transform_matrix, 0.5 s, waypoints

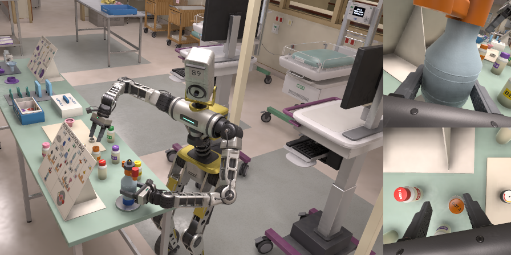R 418 -361 171, 41 0 -91, -2 -100 -1, 54. L 504 -6 94, 24 -97 -8, -97 -24 0, 70. Base. Camera 1434 1037 1159, -70 -54 -46, -65 76 10
right matrix: 0.910 -0.016 0.413 0.418 -0.018 -1.000 0.001 -0.361 0.413 -0.008 -0.911 0.171; gripper: 0.054
left matrix: 0.021 -0.971 0.239 0.504 -0.082 -0.240 -0.967 -0.006 0.996 0.001 -0.085 0.094; gripper: 0.070
base: 0.000 0.000 0.000

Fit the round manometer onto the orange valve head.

right matrix: 0.710 0.520 0.475 0.378 0.430 -0.854 0.292 -0.516 0.558 -0.003 -0.830 0.101
left matrix: 0.022 -0.971 0.240 0.504 -0.083 -0.241 -0.967 -0.006 0.996 0.001 -0.086 0.094; gripper: 0.060
